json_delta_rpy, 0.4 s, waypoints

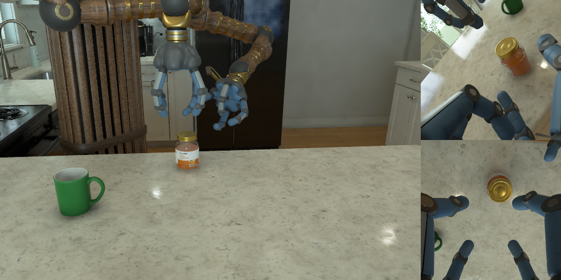R 518 -153 204, 0 -1 -100, 100 6 0, 103, tips 0 -62 179, 61 0 179, 0 61 179, -61 0 179. L 522 13 133, 32 -86 -39, -91 -39 12, 135, tips 0 107 179, -26 0 113, 0 -48 179, -30 0 179. Camera 1246 -858 468, -61 71 -34, 76 65 0

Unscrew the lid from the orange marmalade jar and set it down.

{"right": {"position": {"x": -14.8, "y": 47.4, "z": -18.4}, "rotation": {"roll": 0.2, "pitch": 0.3, "yaw": -22.8}, "thumb": {"thumb_x": 0.0, "thumb_y": -0.7, "thumb_z": 0.0}, "index": {"index_x": 0.5, "index_y": 0.0, "index_z": 0.0}, "middle": {"middle_x": 0.0, "middle_y": 0.6, "middle_z": 0.0}, "ring": {"ring_x": 0.3, "ring_y": 0.0, "ring_z": -0.1}}, "left": {"position": {"x": -6.5, "y": -5.8, "z": -23.4}, "rotation": {"roll": -6.6, "pitch": -9.8, "yaw": -9.0}, "thumb": {"thumb_x": 0.0, "thumb_y": -0.4, "thumb_z": 0.0}, "index": {"index_x": -0.1, "index_y": 0.0, "index_z": -0.3}, "middle": {"middle_x": 0.0, "middle_y": 0.3, "middle_z": -0.1}, "ring": {"ring_x": 0.2, "ring_y": 0.0, "ring_z": 0.4}}}
